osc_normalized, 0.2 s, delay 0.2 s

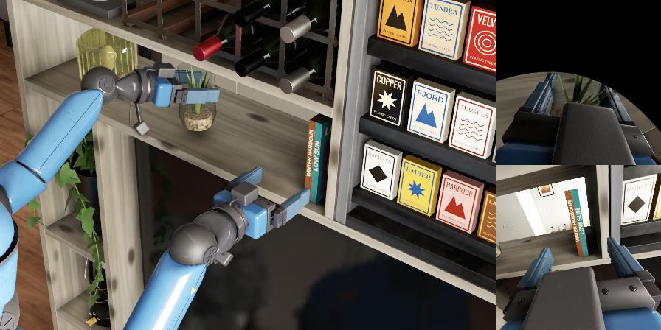R 695 -210 1343, 100 0 0, 0 -100 0, 94. L 860 109 1369, 89 -41 -21, -42 -91 0, 75. Camera -282 -907 2144, 67 52 -53, 63 -78 2

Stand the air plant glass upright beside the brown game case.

[0.000, 0.000, 0.000, 0.000, 0.000, 0.000, -0.99, 0.017, -0.197, -0.002, 0.001, -0.001, -0.037, -0.48]
